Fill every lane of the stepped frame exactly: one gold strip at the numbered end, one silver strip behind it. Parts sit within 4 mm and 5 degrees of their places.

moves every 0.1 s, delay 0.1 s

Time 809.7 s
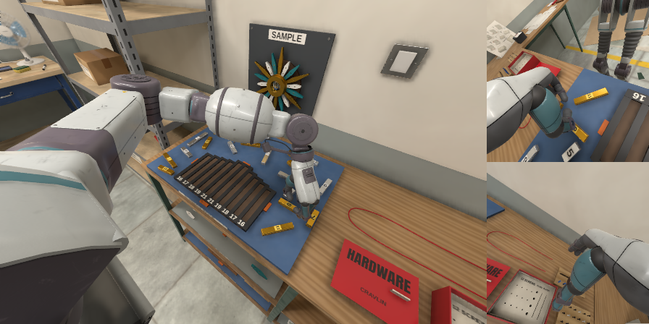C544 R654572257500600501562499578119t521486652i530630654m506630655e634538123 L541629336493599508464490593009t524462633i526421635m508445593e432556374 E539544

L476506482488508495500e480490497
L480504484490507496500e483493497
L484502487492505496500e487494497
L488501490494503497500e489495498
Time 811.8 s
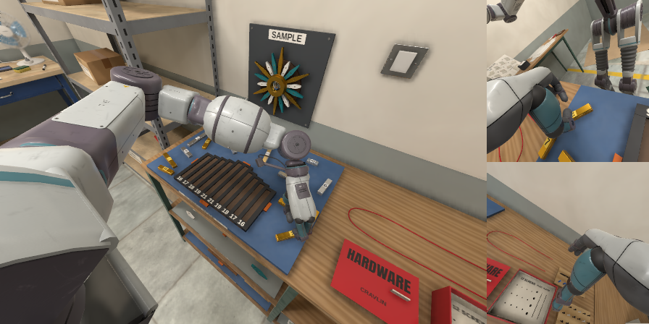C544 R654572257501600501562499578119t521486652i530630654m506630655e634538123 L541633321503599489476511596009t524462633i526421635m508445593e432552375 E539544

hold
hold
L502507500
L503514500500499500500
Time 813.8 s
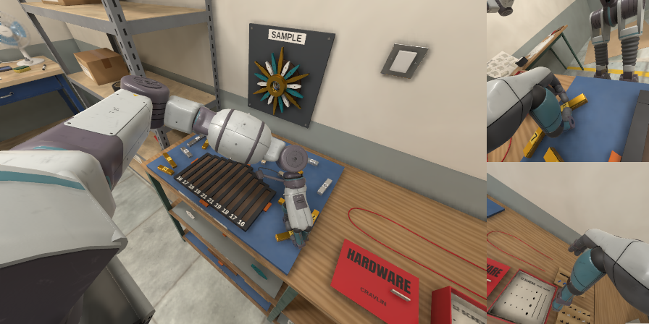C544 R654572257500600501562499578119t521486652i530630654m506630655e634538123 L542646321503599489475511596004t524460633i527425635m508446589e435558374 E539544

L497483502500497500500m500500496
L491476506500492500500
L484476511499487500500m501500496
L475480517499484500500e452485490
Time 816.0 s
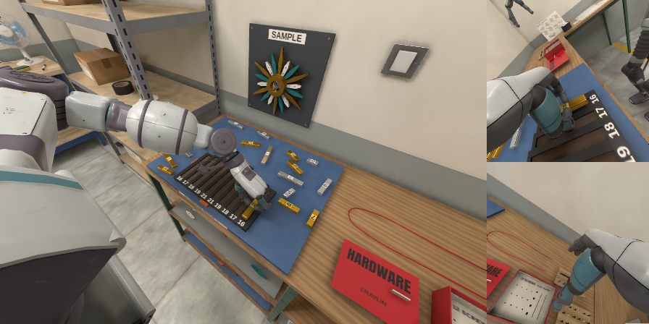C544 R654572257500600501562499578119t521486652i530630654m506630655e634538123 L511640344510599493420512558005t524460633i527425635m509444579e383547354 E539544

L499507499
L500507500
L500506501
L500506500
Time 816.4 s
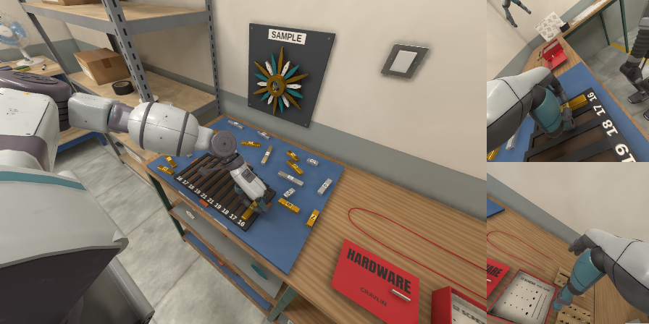C544 R654572257500600501562499578119t521486652i530630654m506630655e634538123 L511642343510599493421512559005t524460633i527425635m509444579e384548355 E539544

hold
L500502500
hold
hold
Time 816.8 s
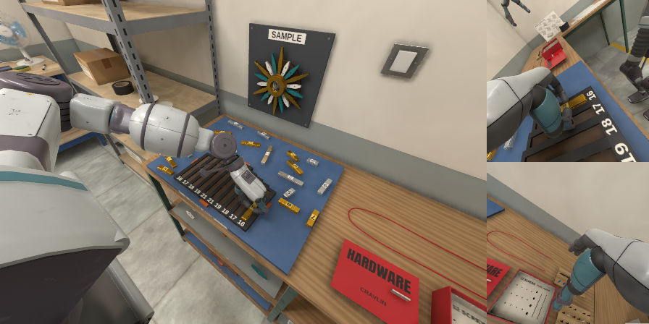C544 R654572257500600501562499578119t521486652i530630654m506630655e634538123 L511644344510599493421512559005t524460633i527425636m509444579e384549355 E539544

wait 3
Lt500497499i500502499
L500501500t501500500i500501500
L500500500t500501500i500499500
L500497500
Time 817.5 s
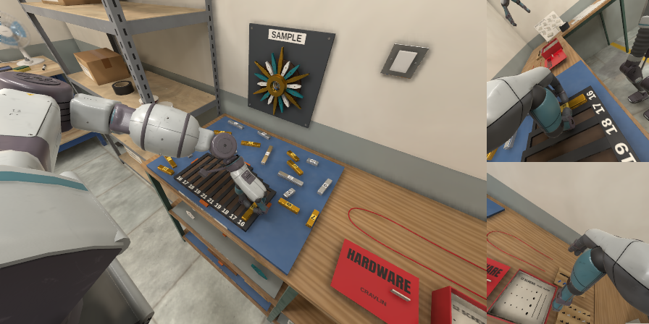C544 R654572257500600501562499578119t521486652i530630654m506630655e634538123 L511644344510599493421512559005t524460633i526425636m509444579e384549355 E539544

L501489500t500502500i500498500
L504482501500501500500t500502500i500496500m500501505
L513477506500504500500m500500507
L524478512500506500500i500498500m500500507e524495516
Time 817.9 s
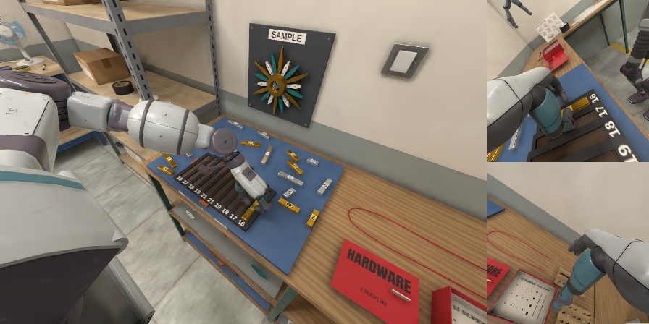C544 R654572257500600501562499578119t521486652i530630654m506630655e634538123 L512639344510599493421512560008t524462633i527422636m509445582e384548355 E539544

L536485519500507500500m500500507
L544495523500507501500m500501506
L548500525500507501500m500501505
L548501525500508500500e554507524
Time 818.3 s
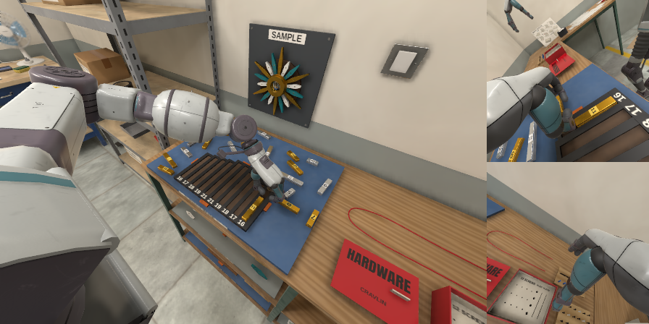C544 R654572257501600501562499578119t521486652i530630654m506630655e634537123 L526634351508599492427512568009t524463633i527421636m509445591e397548363 E539544

L545506522500508499500e552507520
L539512519501507499500m500500501e549508516
L528516514501505500500e536510510
L517514509501504500500
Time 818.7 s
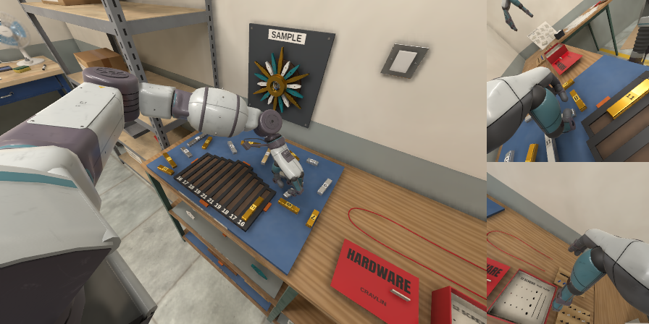C544 R654572257501600501562499578119t521486652i530630654m506630655e634537123 L543637360508599491435512575009t524463633i527421636m509446593e418551371 E539544

L507509504
hold
hold
hold
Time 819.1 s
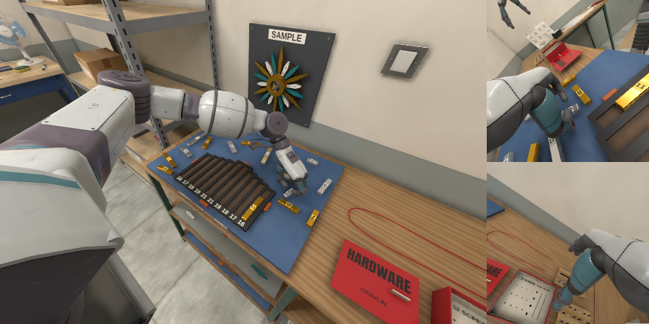C544 R654572257501600501562499578119t521486652i530630654m506630655e634537122 L546640362508599491437512577009t524463633i527421636m509446593e425553373 E539544

hold
hold
hold
L500507500
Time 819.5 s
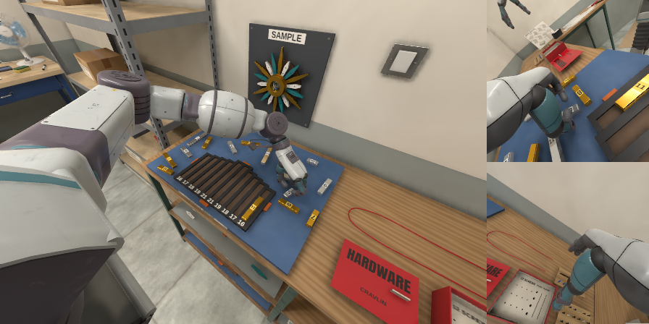C544 R654572257500600501562499578119t521486652i530630654m506630655e634538122 L546640362508599491437512577009t524463633i527421636m509446593e424553373 E539544

L500512500
L500515500
L500512501t500498500i500502500
L500508500t500495500i500505500
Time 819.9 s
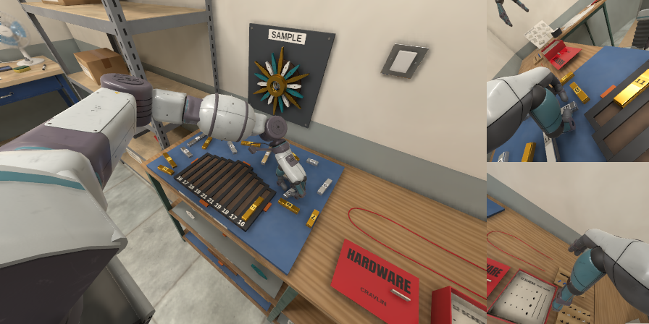C544 R654572257500600501562499578119t521486652i530630654m506630655e634538123 L546644362508599491437512577009t524463633i527421636m509446593e425555373 E539544

L500504500i500505500
Li501505500
Lt500501499i500501499
Lt500499499i500503498m500500499
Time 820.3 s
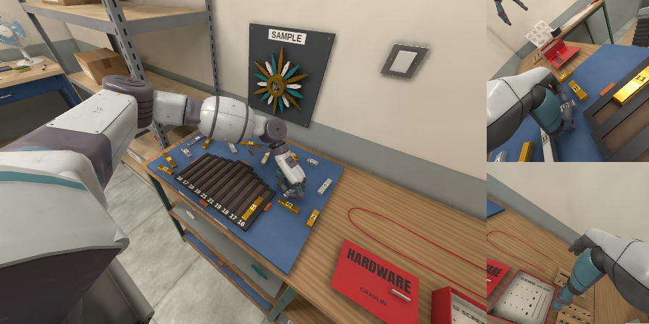C544 R654572257500600501562499578119t521486652i530630654m506630655e634538123 L546646362508599491437512577004t524460634i527425636m509446593e426556373 E539544

Lt501497498i501505497m500501496
Lt501495498
L499496500i501506498m500500496
L498488500500499500500m500500496
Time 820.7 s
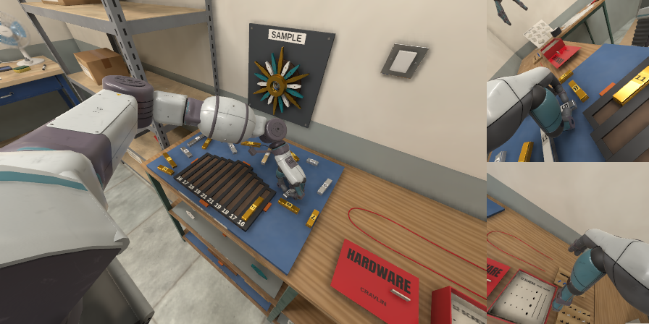C544 R654572257500600501562499578119t521486652i530630654m506630655e634538123 L546646362508599491437512577004t524460633i527425635m509446589e425556373 E539544

L489479500500496500500m500500496e482486497
L475475499500491500500t500494498i501506497m500500496e465482492
L460480498500488500500e448484485
L451490496500486500500m500500496e441489479
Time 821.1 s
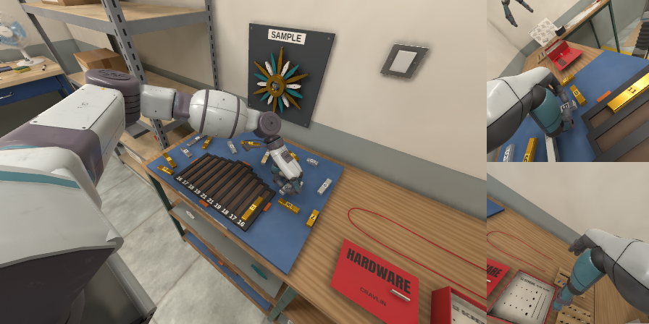C544 R654572257500600501562499578119t521486652i530630654m506630655e633538122 L540638362508599492431511571004t524460633i527425636m509446584e418552371 E539544

L455501497499487500500e448493479
L468509498499490500500m500500497e464497484
L483511499499494500500m500499498
L495506500
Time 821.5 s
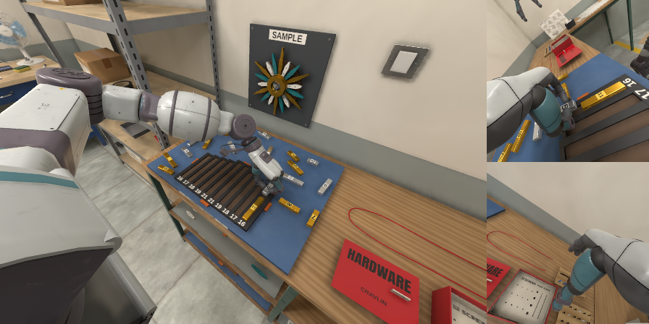C544 R654571257501600501562499578119t521486652i530630654m506630655e634538123 L525639360510599493420512559004t524460633i527426636m509446580e399549364 E539544

L500501501
hold
hold
hold
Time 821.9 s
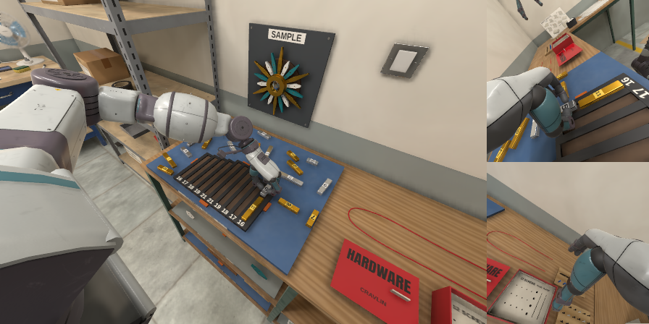C544 R654571257500600501562499578119t521486652i530630654m506630655e634538122 L523639360510599493420512558005t524460633i527426636m509445579e397549363 E539544

hold
hold
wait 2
L500504498
L499508497
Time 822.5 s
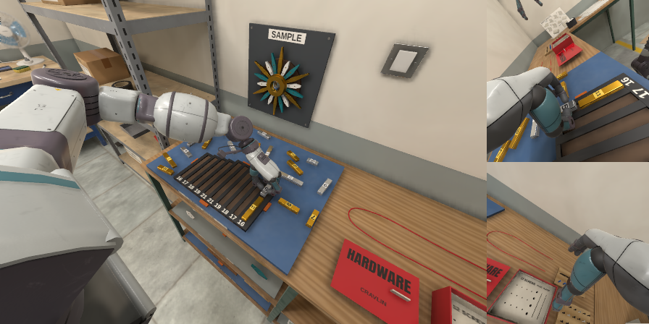C544 R654571257500600501562499578119t521486652i530630654m506630655e634538122 L523639360510599493420512558005t524460633i527426636m509445579e397549363 E539544

L498508496
L498505497
L499504497
L500506499
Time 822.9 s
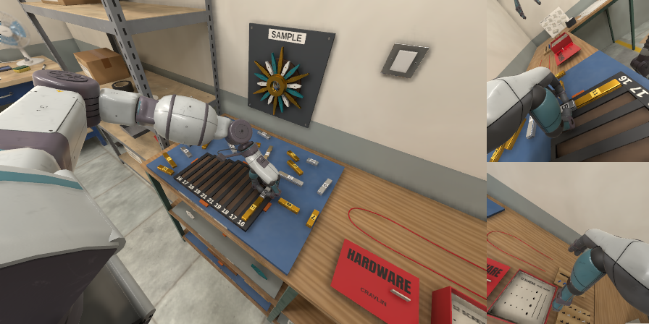C544 R654571257500600501562499578119t521486652i530630654m506630655e634538122 L523642359510599493420512558005t524460633i527426636m509445579e397550362 E539544

L500505500
hold
hold
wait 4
L500501500t501497499i501503499
